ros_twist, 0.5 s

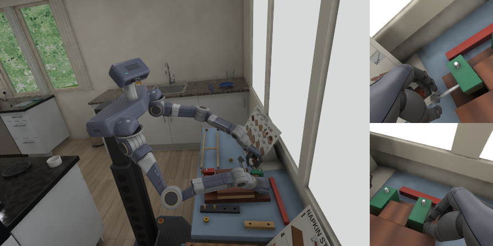R 656 -124 83, -3 50 -87, 100 7 0, 0, tips 15 39 125, 17 51 126, 6 43 73, -10 40 64, -21 40 58. L 654 79 68, -16 -3 -99, -98 -10 17, 26, tips 15 -26 124, 24 -68 125, 7 -67 125, -10 -40 65, -21 -40 59. Base. Camera 502 -967 887, -19 88 -43, 98 14 -13

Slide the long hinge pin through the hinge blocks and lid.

right_twist: {linear: {x: 0.000, y: 0.001, z: 0.000}, angular: {x: 0.00, y: 0.00, z: 0.00}}
right_gripper: {position: 0.000}
right_thumb: {thumb_x: 0.000, thumb_y: 0.000, thumb_z: 0.000}
right_index: {index_x: 0.000, index_y: 0.000, index_z: 0.000}
right_middle: {middle_x: 0.000, middle_y: 0.000, middle_z: 0.000}
right_ring: {ring_x: 0.000, ring_y: 0.000, ring_z: 0.000}
right_little: {little_x: 0.000, little_y: 0.000, little_z: 0.000}
left_twist: {linear: {x: -0.005, y: 0.048, z: 0.001}, angular: {x: 0.02, y: 0.01, z: -0.06}}
left_gripper: {position: 0.026}
left_thumb: {thumb_x: 0.000, thumb_y: 0.000, thumb_z: 0.000}
left_index: {index_x: 0.000, index_y: 0.000, index_z: 0.000}
left_middle: {middle_x: 0.000, middle_y: 0.000, middle_z: 0.000}
left_ring: {ring_x: 0.000, ring_y: 0.000, ring_z: 0.002}
left_little: {little_x: -0.001, little_y: 0.002, little_z: 0.002}
cmd_vel: {linear: {x: 0.000, y: 0.000}, angular: {z: 0.000}}
